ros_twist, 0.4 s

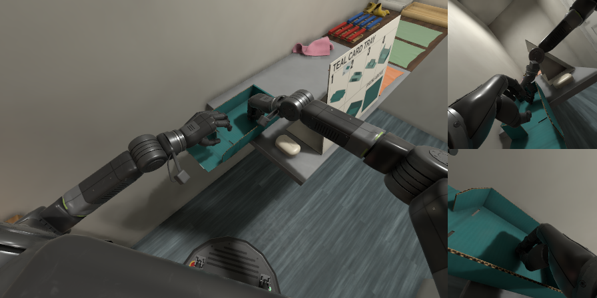R 608 43 816, 17 19 -97, 62 74 25, 0, tips 11 45 119, 23 49 125, 3 52 125, -13 51 122, -27 53 109. L 432 115 902, 53 -41 -74, -58 46 -67, 37, tips 14 -21 124, 21 -72 125, 4 -73 125, -12 -73 122, -28 -75 109. Base. Head 14 52. Camera 97 19 1336, 54 15 -83, 24 -97 -2

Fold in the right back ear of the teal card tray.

right_twist: {linear: {x: 0.000, y: -0.001, z: 0.000}, angular: {x: 0.00, y: 0.00, z: 0.00}}
right_gripper: {position: 0.000}
right_thumb: {thumb_x: -0.001, thumb_y: 0.002, thumb_z: 0.001}
right_index: {index_x: -0.002, index_y: -0.002, index_z: -0.002}
right_middle: {middle_x: 0.000, middle_y: 0.000, middle_z: 0.000}
right_ring: {ring_x: 0.000, ring_y: 0.000, ring_z: 0.000}
right_little: {little_x: 0.000, little_y: 0.000, little_z: 0.000}
left_twist: {linear: {x: -0.048, y: -0.088, z: -0.017}, angular: {x: 0.00, y: 0.00, z: -0.04}}
left_gripper: {position: 0.037}
left_thumb: {thumb_x: 0.000, thumb_y: 0.000, thumb_z: 0.000}
left_index: {index_x: 0.000, index_y: 0.000, index_z: 0.000}
left_middle: {middle_x: 0.000, middle_y: 0.000, middle_z: 0.000}
left_ring: {ring_x: 0.000, ring_y: 0.000, ring_z: 0.000}
left_little: {little_x: 0.000, little_y: 0.000, little_z: 0.000}
cmd_vel: {linear: {x: 0.000, y: 0.000}, angular: {z: 0.000}}
head: {pan: 0.00, tilt: 0.00}
